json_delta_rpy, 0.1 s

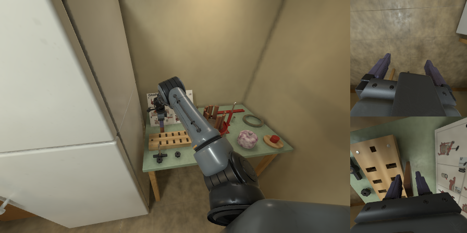R 332 -788 852, 0 0 -100, 22 -97 0, 37. L 350 160 691, 0 0 -100, 0 -100 0, 94. Base. Head -85 37. Camera 167 -87 1465, 6 -80 -60, -100 -8 0

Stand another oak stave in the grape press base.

{"right": {"position": {"x": -0.2, "y": -0.1, "z": -0.5}, "grip": 0.01}}
